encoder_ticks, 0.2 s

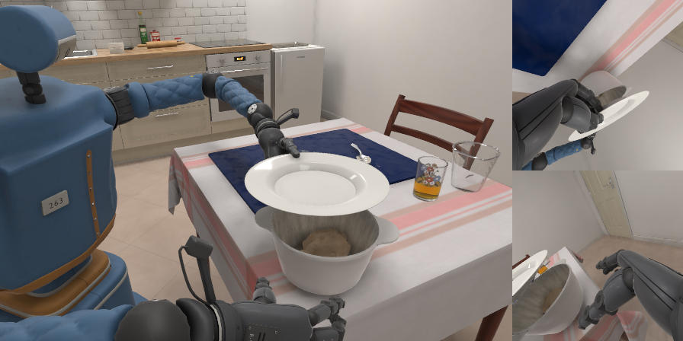R joints 89 35 -57 61 -76 46 -145, 801 -173 103, 0 89 -46, 99 -6 -11, 96, tips 17 -9 123, 29 103 125, 6 103 125, -18 103 121. L joints 116 57 -103 102 138 -13 134, 711 157 178, 56 -75 35, -20 29 94, 0, tips 18 -47 121, 25 -62 123, 6 -65 123, -14 -62 120. Torso joints 136. Camera 874 -521 481, -32 84 -44, 94 34 -2
3059,2448,1400,2740,1181,2572,402,96,17,-9,123,29,103,125,6,103,125,-18,103,121,3368,2700,874,3209,3619,1896,3568,0,18,-47,121,25,-62,123,6,-65,123,-14,-62,120,136

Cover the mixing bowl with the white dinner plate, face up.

3058,2449,1400,2741,1182,2572,402,96,17,-9,123,29,103,125,6,103,125,-18,103,121,3349,2645,873,3172,3616,1926,3574,0,26,-80,99,23,-43,116,6,-53,119,-14,-62,120,136
